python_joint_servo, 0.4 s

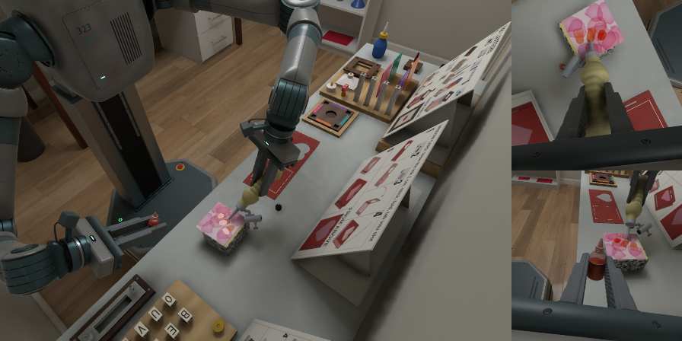R joints 10 40 6 114 -80 89 -52, 492 -254 125, 13 86 -49, 99 -15 0, 24. L joints 87 20 -93 87 100 -73 137, 625 -20 121, -9 -29 -95, -95 31 0, 25. Torso joints 678. Base. Camera 912 -397 778, -39 49 -78, 80 60 -2
right.servo_j([0.171, 0.694, 0.111, 1.992, -1.400, 1.560, -0.915])
right.gripper.move(0.024)
left.servo_j([1.527, 0.344, -1.622, 1.513, 1.740, -1.268, 2.383])
left.gripper.move(0.025)
torso.move(0.678)
base.move(0.000, 0.000, 0.000)

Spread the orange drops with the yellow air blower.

right.gripper.move(0.022)
left.servo_j([1.527, 0.350, -1.622, 1.524, 1.739, -1.268, 2.387])
left.gripper.move(0.024)
